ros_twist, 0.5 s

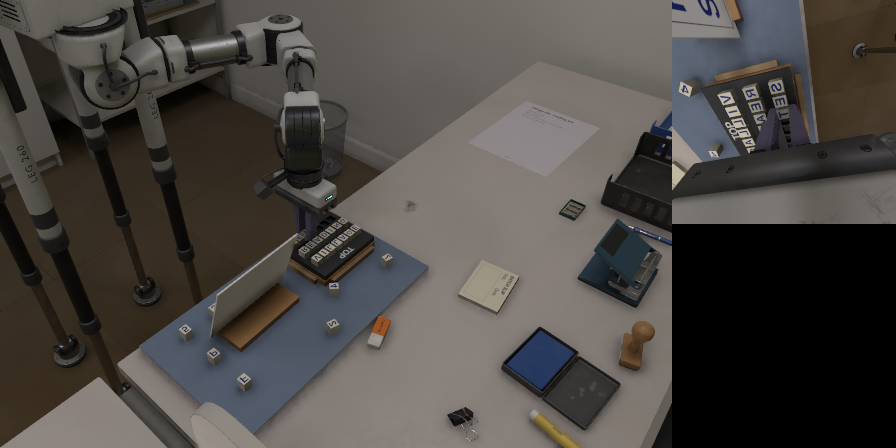R 657 69 804, 0 -1 -100, -100 9 0, 15. Camera 1153 -535 1494, -44 62 -65, 81 58 1

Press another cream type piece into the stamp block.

twist: {linear: {x: 0.000, y: 0.000, z: 0.002}, angular: {x: 0.00, y: 0.00, z: -0.01}}
gripper: {position: 0.030}
